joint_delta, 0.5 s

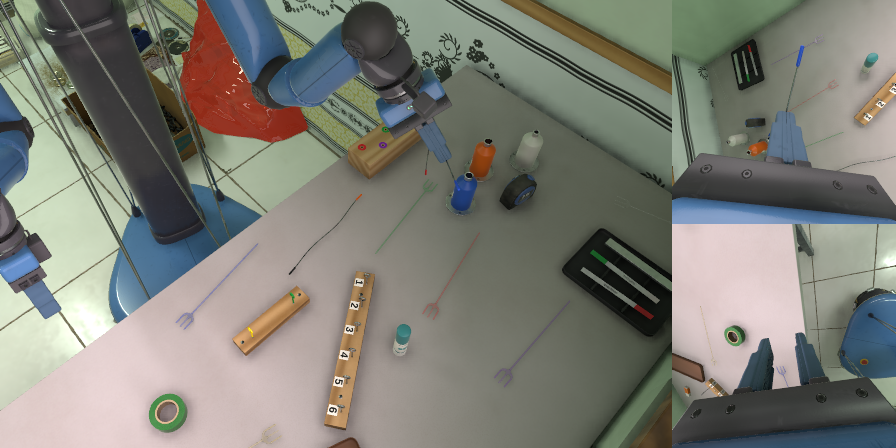R joints 3 -4 130 0 -107 -108, 441 -235 172, 32 -2 -95, -91 -27 -31, 30. L joints 17 27 116 -13 -109 139, 581 416 332, 45 35 -82, -17 -87 -47, 0. Torso joints 725. Base. Camera 1007 18 995, -49 24 -84, 47 89 -1

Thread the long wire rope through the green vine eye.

L449425639438502259501 B500500500
